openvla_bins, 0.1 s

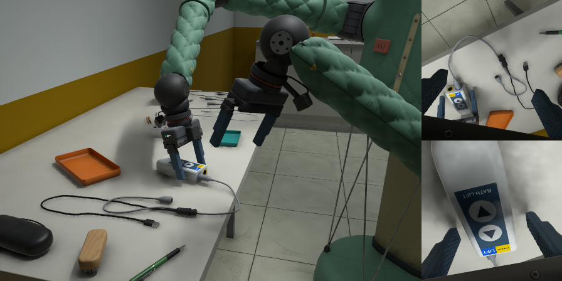R -51 73 980, 22 95 21, 52 -30 80, 86. L 56 -2 744, -36 83 42, -76 1 -65, 110. Camera 444, 0 -93 -36

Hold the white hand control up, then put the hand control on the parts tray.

128 128 128 129 128 128 192 128 128 128 128 128 128 255
